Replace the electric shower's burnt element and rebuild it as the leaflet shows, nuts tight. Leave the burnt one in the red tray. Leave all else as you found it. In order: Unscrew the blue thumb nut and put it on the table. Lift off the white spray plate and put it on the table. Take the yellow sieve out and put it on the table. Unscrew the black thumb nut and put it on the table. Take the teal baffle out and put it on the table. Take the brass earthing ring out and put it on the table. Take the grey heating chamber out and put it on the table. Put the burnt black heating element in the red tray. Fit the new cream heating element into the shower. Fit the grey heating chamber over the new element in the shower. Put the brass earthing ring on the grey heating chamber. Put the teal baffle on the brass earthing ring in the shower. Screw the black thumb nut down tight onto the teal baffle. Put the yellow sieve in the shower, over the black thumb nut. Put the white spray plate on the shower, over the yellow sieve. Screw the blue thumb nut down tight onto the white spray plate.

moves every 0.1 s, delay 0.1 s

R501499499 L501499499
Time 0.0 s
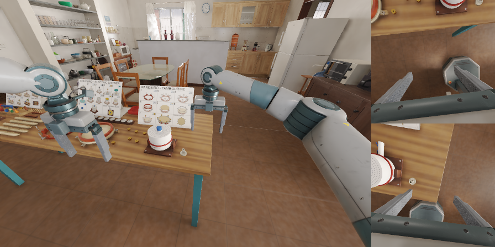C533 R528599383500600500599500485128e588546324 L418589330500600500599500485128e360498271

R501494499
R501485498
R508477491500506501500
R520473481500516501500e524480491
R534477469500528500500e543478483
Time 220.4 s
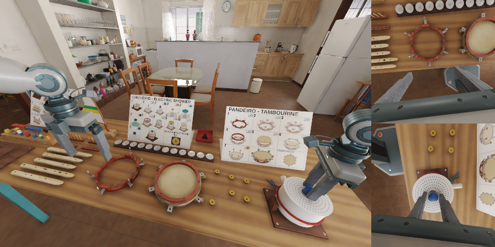C533 R607610311500600500534500594038e665556251 L417589330500600500599500485128e360498272

R500499500500439500500
R500499499500434500500
R500500499500432500500e500500501
R499500499500431500500
R499499499500431500500
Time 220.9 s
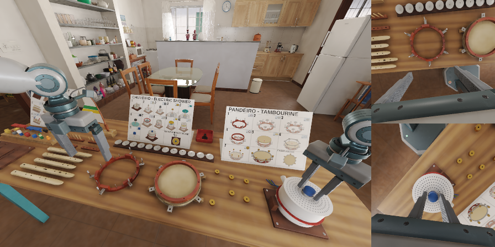C533 R607610311500600500442500582038e665557251 L417589330500600500599500485128e360498272

R499499499500431500500
R500499499501431500500
R500499499501431500500e500500500
R500499499500431500500
R500499499500431500500
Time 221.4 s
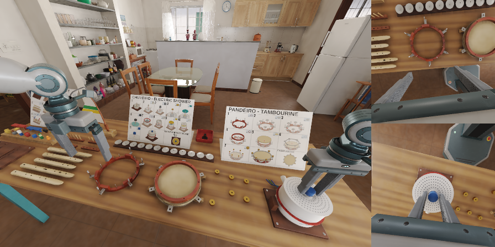C533 R606610311500600500402500482038e665557251 L417588330500600500599500485128e359498272

R500499499500431500500
R500500499500431500500
R500500499500431500500e499500502
R500499499500431500500
R500499499500432500500
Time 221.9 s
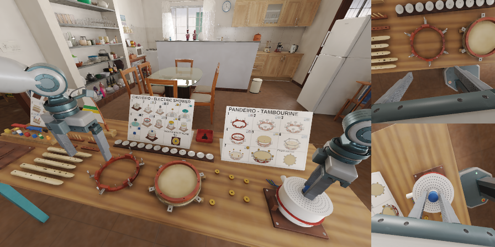C533 R607610311500600500465500406038e665558251 L417589330500600500599500485128e360498272

R500499499500432500500
R500499499500431500500e500500501
R500499499500431500500
R500499499500431500500
R500499499500431500500
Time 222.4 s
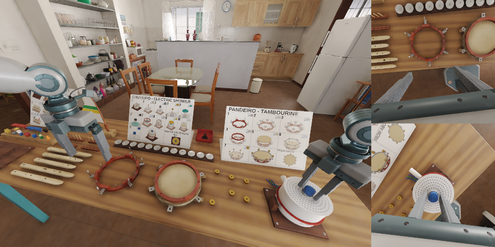C533 R607610311500600500562500421038e665558251 L417588330500600500599500485128e360498272

R500499499500431500500
R500499499500431500500e500500501
R499499499500431500500
R499499499500431500500
R500500499500431499500
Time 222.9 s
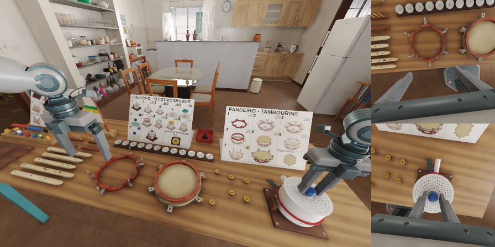C533 R606610311500600500600500502038e665559251 L417588330500600500599500485128e360498272

R500500499500438500500
R500499499501459500500
R500499499501480500500
hold
R500499499500499500462
